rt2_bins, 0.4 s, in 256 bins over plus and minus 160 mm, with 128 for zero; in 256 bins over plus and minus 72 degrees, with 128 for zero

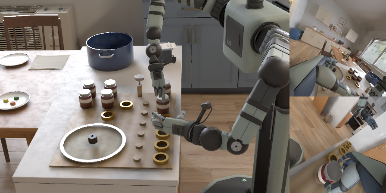R 384 -132 882, -6 -2 -100, 21 98 -3, 44, tips 13 1 100, 13 78 101, 5 36 62, -9 34 55. L 483 266 1052, -16 -98 -14, -99 17 -1, 81, tips 13 10 103, 18 -89 104, 3 -89 105, -11 -90 102. Base. Camera 847 1395 1792, -21 -84 -49, -96 27 -5

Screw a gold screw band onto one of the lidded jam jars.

0 128 128 144 128 128 128 116 128 128 128 128 128 128 128 128 128 128 128 128 128 128 128 128 128 128 0 128 128 128 128 128 128 128 128 128 128 128 128 128 128 128
